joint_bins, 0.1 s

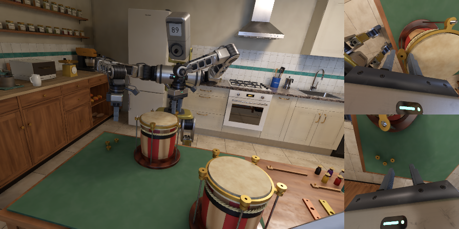R joints 106 50 -102 86 97 -93 -68, 496 -300 232, 0 -6 -100, 98 22 -1, 41. L joints 127 7 -118 98 127 -68 121, 385 -12 246, 0 0 -100, 74 -68 0, 34. Torso joints 475. Base. Camera 1296 -74 572, -93 4 -36, 1 100 8

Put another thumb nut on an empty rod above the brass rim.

121 139 125 134 123 137 129 95 135 124 120 129 137 135 168 80 128 128 128 128
